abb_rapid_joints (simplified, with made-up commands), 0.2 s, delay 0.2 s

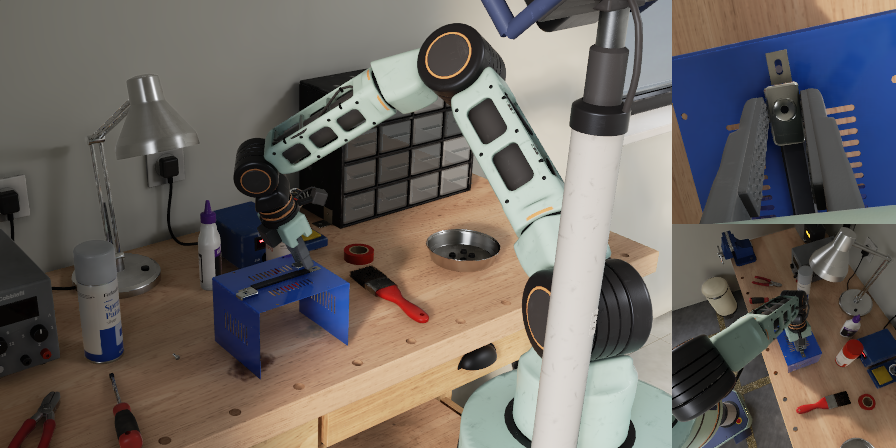R joints 28 51 45 93 -61 73 -39, 605 -79 142, -8 -42 -91, -98 19 0, 19. Torso joints 274. Camera -419 971 884, 61 -68 -41, -74 -68 2
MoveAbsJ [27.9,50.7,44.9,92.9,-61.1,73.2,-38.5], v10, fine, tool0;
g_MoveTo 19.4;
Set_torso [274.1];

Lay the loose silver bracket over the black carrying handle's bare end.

MoveAbsJ [29.3,50.4,44.6,93.7,-61.6,72.2,-39.7], v30, fine, tool0;
g_MoveTo 15.7;
